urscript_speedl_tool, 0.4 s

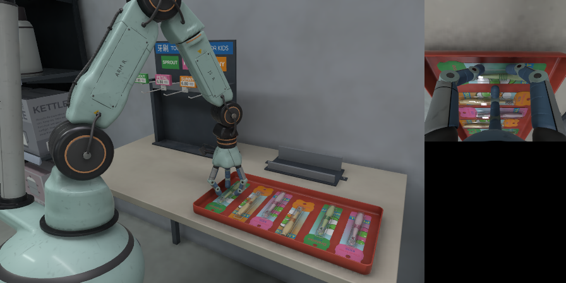R 35 466 830, 0 100 0, 89 -1 45, 46, tips 0 -30 146, 26 15 147, -28 16 146. Base. Camera 493, -1 34 94, 100 3 0

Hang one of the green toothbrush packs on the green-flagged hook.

speedl(in_tool([0.000, 0.000, 0.011, 0.00, 0.00, 0.00]), a=5)
rq_move(199)
set_thumb([0.000, 0.015, 0.000])
set_index([-0.014, -0.009, 0.000])
set_middle([0.011, -0.006, 0.000])
set_base([0.000, 0.000, 0.000])
